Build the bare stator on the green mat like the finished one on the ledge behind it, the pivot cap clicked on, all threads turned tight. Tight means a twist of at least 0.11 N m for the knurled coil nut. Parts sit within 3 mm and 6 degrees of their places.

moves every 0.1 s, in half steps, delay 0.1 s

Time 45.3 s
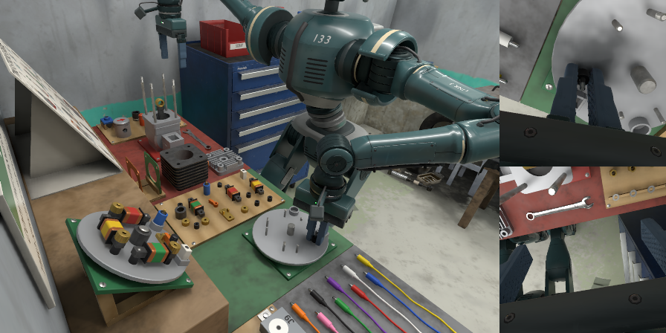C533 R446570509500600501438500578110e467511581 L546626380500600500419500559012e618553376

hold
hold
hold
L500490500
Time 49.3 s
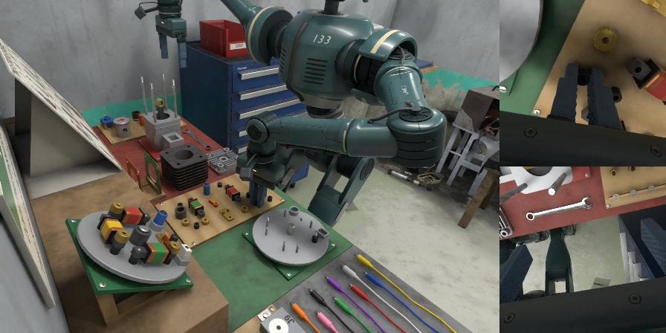C533 R446570509500600501438500578110e467511581 L515631414500600500420500560012e575557373

L500490500
L499472498
L504450490500496500500
L514432475500492500500
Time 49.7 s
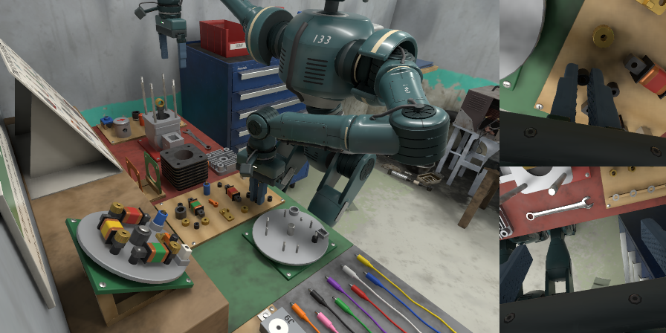C533 R446570509500600501438500578110e467511581 L515627413500600500420500559012e575555373

L524432452500488500500
L535448427502482499500
L542468412502476499500
L546486406500474500500e581488502
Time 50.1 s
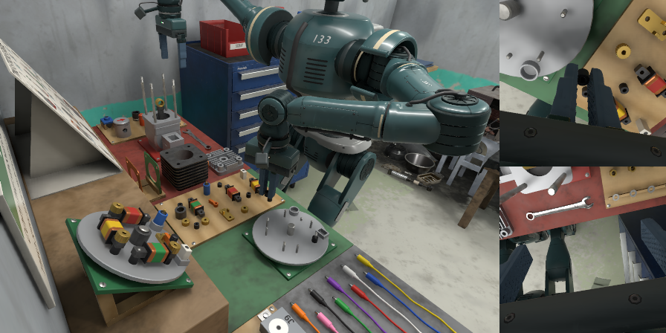C533 R446570509500600501438500578110e467511581 L521614401500600501413500550012e587549371

L547496403498474501500
L545500404500474500500
L541506410499478498500
L535514426499482498500
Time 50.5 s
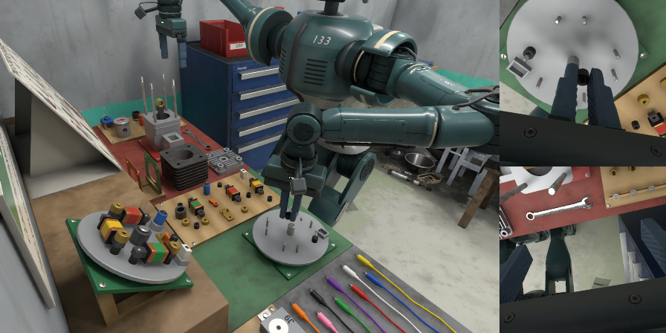C533 R446570509500600501438500578110e468512581 L532614377500600501405500530012e606549373

L523522450498486501500
L509528479
L500524496
hold
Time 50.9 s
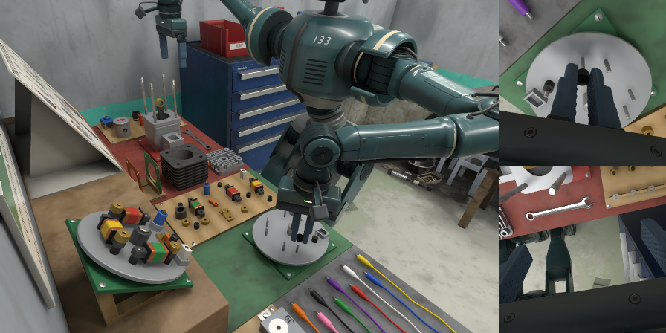C533 R446570509500600501438500578110e468512581 L535619371500600500403500524012e609551373

L500502500
hold
hold
L500506500
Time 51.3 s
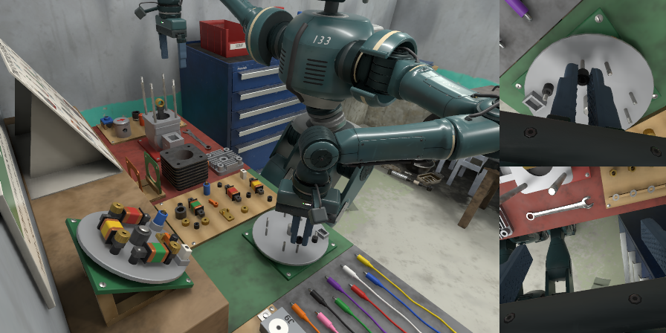C533 R446570509500600501438500578110e468512581 L535619371500600500403500524012e609551373

L500510500
L500510500
L498510501
L500510500
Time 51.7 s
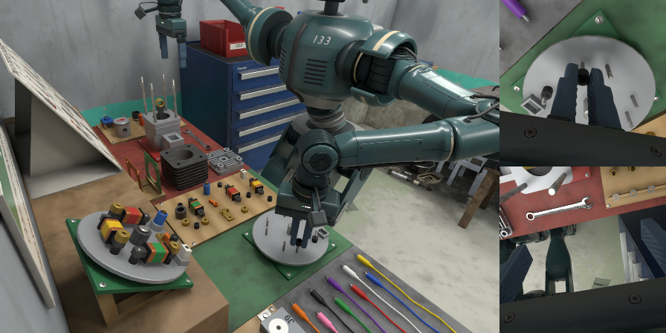C533 R446570509500600501438500578110e468512581 L535621371499600500403500524012e609551373

L500512500
L500514500
L500516500
L500516500
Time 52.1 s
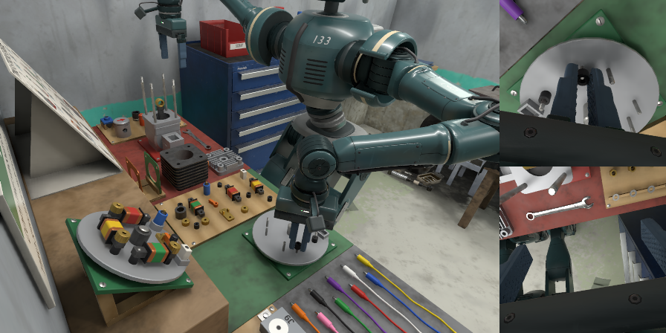C533 R446570509500600501438500578110e468512581 L535624371500600500403500524012e608552373

L500516500
L500512500
L500506500
L500502500
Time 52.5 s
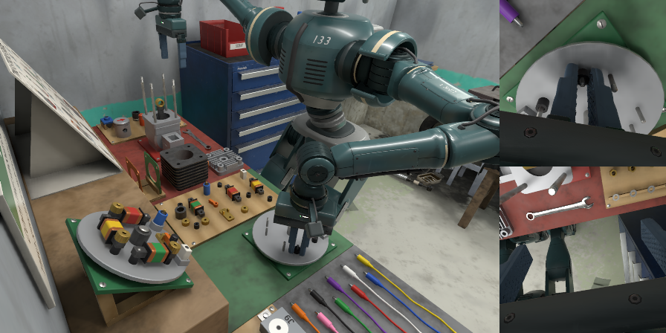C533 R446570509500600501438500578110e468512581 L535627371500600500403500524012e608553373

hold
hold
L500500500500500500510
hold
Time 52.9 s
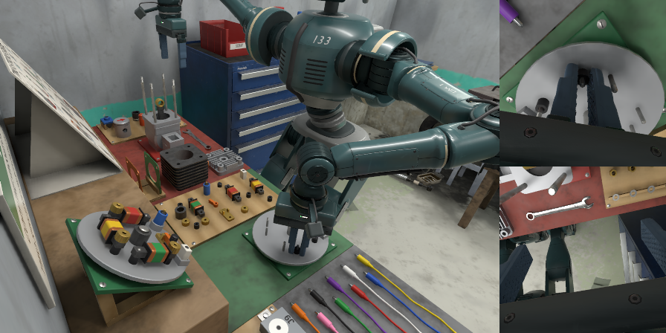C533 R446570509500600501438500578110e468512581 L535627371500600500403500524012e608553373

hold
hold
L500490500
L500474500
